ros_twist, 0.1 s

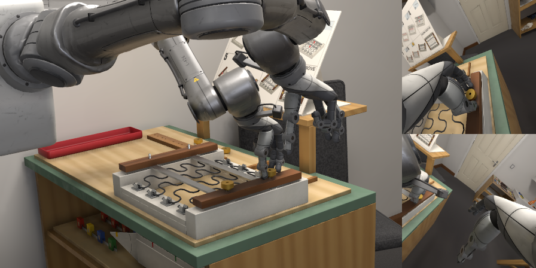R 505 -396 235, 0 0 -100, 100 -1 0, 104, tips 9 -10 133, 26 112 135, 7 113 135, -11 43 72. L 580 -195 112, 1 -1 -100, -91 -42 0, 35, tips 14 -24 134, 25 -75 135, 7 -75 135, -11 -46 64. Base. Camera -353 -1279 592, 55 79 -26, 81 -58 -5

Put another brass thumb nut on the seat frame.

right_twist: {linear: {x: 0.000, y: 0.000, z: 0.000}, angular: {x: 0.00, y: 0.00, z: 0.00}}
right_gripper: {position: 0.104}
right_thumb: {thumb_x: 0.000, thumb_y: 0.000, thumb_z: 0.000}
right_index: {index_x: 0.000, index_y: 0.000, index_z: 0.000}
right_middle: {middle_x: 0.000, middle_y: 0.000, middle_z: 0.000}
right_ring: {ring_x: 0.000, ring_y: 0.000, ring_z: 0.000}
left_twist: {linear: {x: 0.002, y: 0.001, z: 0.039}, angular: {x: 0.00, y: 0.00, z: 0.00}}
left_gripper: {position: 0.034}
left_thumb: {thumb_x: 0.000, thumb_y: 0.000, thumb_z: 0.000}
left_index: {index_x: 0.000, index_y: 0.000, index_z: 0.000}
left_middle: {middle_x: 0.000, middle_y: 0.000, middle_z: 0.000}
left_ring: {ring_x: 0.005, ring_y: 0.005, ring_z: 0.015}
cmd_vel: {linear: {x: 0.000, y: 0.000}, angular: {z: 0.00}}
